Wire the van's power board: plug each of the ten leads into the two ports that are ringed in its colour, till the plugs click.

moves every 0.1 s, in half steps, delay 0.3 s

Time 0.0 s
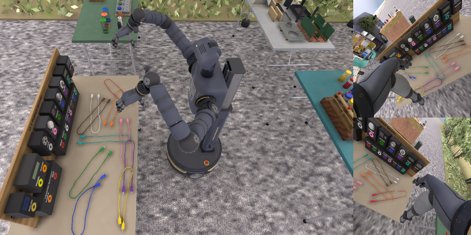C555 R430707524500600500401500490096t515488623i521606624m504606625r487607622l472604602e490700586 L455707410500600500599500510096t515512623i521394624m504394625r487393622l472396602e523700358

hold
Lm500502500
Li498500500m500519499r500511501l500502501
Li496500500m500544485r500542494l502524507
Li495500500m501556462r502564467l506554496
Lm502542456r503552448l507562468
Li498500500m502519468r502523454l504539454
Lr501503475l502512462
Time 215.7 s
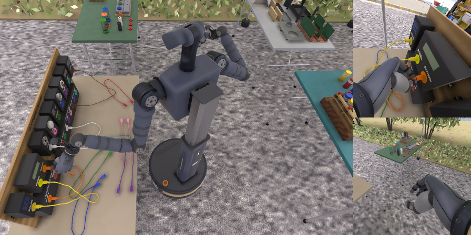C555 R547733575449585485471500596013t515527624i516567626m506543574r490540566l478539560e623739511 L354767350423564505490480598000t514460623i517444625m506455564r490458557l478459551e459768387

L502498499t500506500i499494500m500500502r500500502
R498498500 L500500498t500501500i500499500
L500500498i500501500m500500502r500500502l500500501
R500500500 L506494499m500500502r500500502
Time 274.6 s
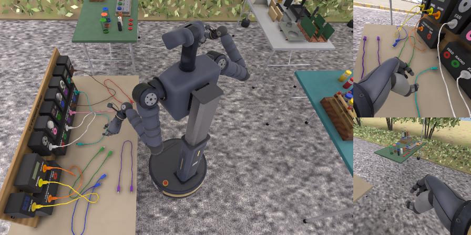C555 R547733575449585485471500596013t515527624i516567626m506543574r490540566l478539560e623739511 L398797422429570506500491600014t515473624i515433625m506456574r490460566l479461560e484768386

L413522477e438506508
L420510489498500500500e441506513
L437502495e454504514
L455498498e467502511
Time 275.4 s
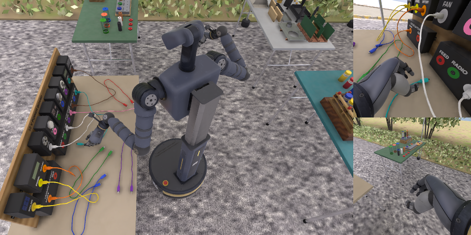C555 R546733575449585485471500596013t515527624i516567626m506543574r490540566l478539560e623739511 L371806409429571501501500600014t515473624i515433625m506456574r490460566l479461560e465768383

L500500500
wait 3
L488502499
L474508498500502500500
L462516497500504500500
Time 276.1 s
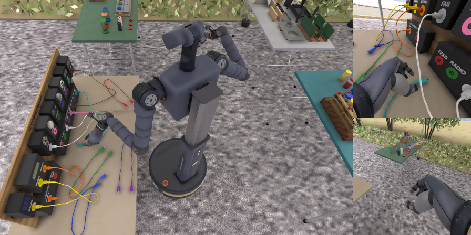C555 R547733575449585485471500596013t515527624i516567626m506543574r490540566l478539560e623739511 L369806409429571501501500600014t515473624i515433625m506456574r490460566l479461560e464768383

L462526497500504500500
L471530499
L484530500
L494522501
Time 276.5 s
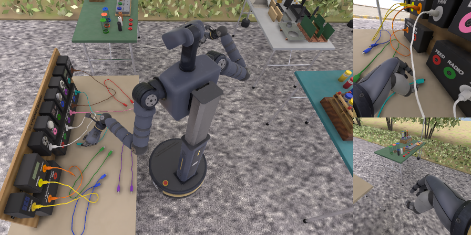C555 R547733575449585485471500596013t515527624i516567626m506543574r490540566l478539560e623739511 L364807409429571502502500600014t515473624i515433625m506456574r490460566l479461560e461768384

L500514500
hold
hold
Lt499497500i499503500
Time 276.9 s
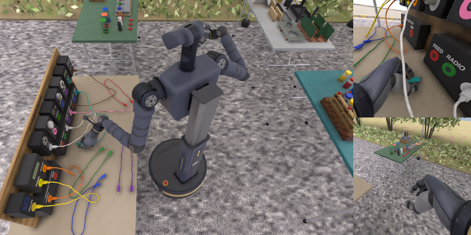C555 R547733575449585485471500596013t515527624i516567626m506543574r490540566l478539560e623739511 L360813409429571502503500600014t515473624i515433625m506456574r490460566l479461560e458768386

Li500504500
Li500504500
Lt499497500i500505500
Lt499497500i500504500
Lt499497500i500505500
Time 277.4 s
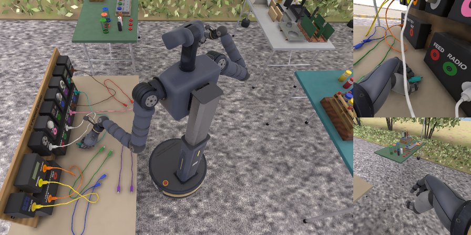C555 R547733575449585485471500596013t515527624i516567626m506543574r490540566l478539560e623739511 L360814409429571502503500600011t516472624i515434625m506456574r490460566l479461560e458768387

Lt499497500i500505500
Lt499496500i500505500
Lt499498499i500503499
Lt500492498i501508497m500500498r500500499l500500499
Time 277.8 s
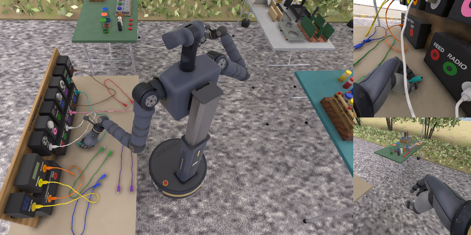C555 R547733575449585485471500596013t515527624i516567626m506543574r490540566l478539560e623739511 L360814409429571502503500600006t516469624i515440625m506456574r490460566l479461560e458768387

Lt500487496i502513495m500500497r500500497l500500497
Lt500486496i502513495m500500497l501500497
Lt501485495i503514495m500500497r500500497
Lt500490497i501509497m500500497r500500497l501499497
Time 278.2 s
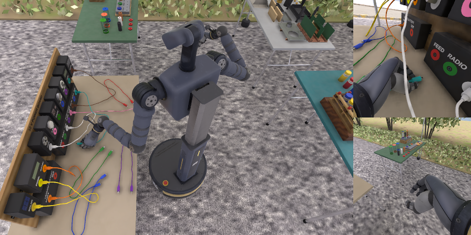C555 R547733575449585485471500596013t515527624i516567626m506543574r490540566l478539560e623739511 L360814409429571502503500600005t516468624i516442625m506456574r490460566l479461560e458768387

Lt500494498i501505498m500500497
Lm500500497r500500497
Lm500500497r500500497l500500498
Lm500500497
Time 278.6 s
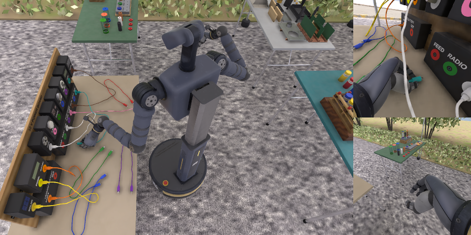C555 R547733575449585485471500596013t515527624i516567626m506543574r490540566l478539560e623739511 L360814409429571502503500600003t516467624i517443625m506456570r490460562l479461557e458768387

L500502500t500493498i501507498m500500497r499499498l500499498
Lm500500497
Lm500499498l500499499
L498502500r500499499l500499499
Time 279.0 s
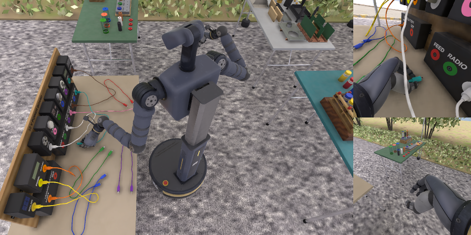C555 R547733575449585485471500596013t515527624i516567626m506543574r490540566l478539560e623739511 L360814409429571502503500600004t516468624i516442625m507456566r491460559l479460553e458768387

Lt500492498i501508497
Lt500490497i501510496r500499499
Lt500487496i502513495r500499499
L500500500t500485495i502514495m500500499
Lt501484495i503515495r500499499
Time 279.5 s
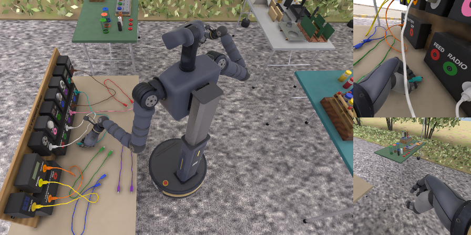C555 R547733575449585485471500596013t515527624i516567626m506543574r490540566l478539560e623739511 L360814409429571502503500600004t516468624i516442625m507455563r490459557l478458552e458768387

L500498500t500486495i502513495
Lt500491498i501508498l500500499
Lt500493498i500506498
L498500500
